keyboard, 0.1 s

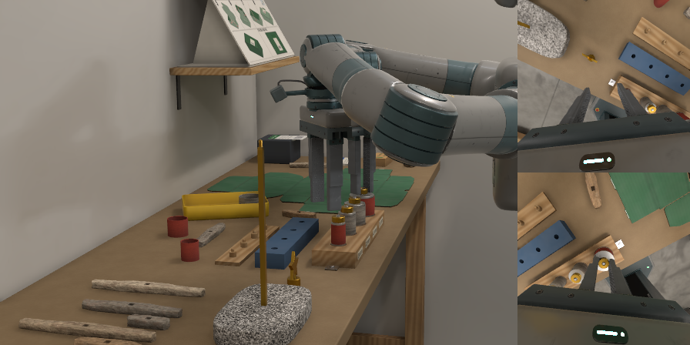R 216 397 1842, 0 100 0, 84 0 55, 24. L 113 347 1517, 0 100 0, -33 0 95, 65. Base. Camera 1290, 0 19 98, 100 2 0

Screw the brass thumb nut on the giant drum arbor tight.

R> e11 x24
